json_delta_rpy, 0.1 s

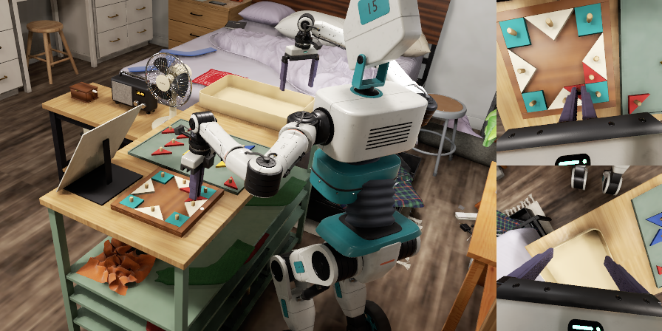R 544 -70 962, 0 0 -100, 0 100 0, 128. L 166 527 815, 6 4 -100, 59 -81 0, 10. Base. Camera -965 1003 1687, 74 -43 -52, -46 -89 8

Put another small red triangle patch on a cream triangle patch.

{"left": {"position": {"x": -0.4, "y": -0.1, "z": -0.9}, "grip": 0.21}}
